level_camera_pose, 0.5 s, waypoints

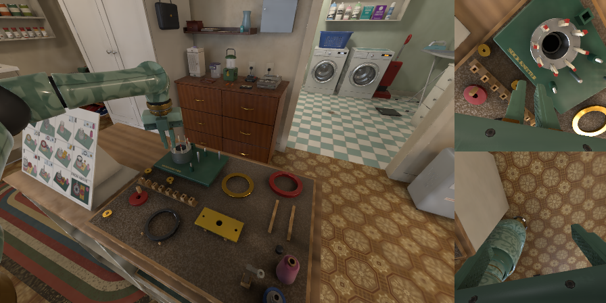R 447 237 23, -1 100 -1, 91 0 -41, 110. L -196 331 477, 0 100 1, 97 0 22, 14. Base. Camera 469, 0 60 80, 100 0 0
R612559256499600499591500459110 L451583369500600501597500522014 B500500500

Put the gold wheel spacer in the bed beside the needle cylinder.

R612559256500600499591500459110 L422598334500600500597500474036
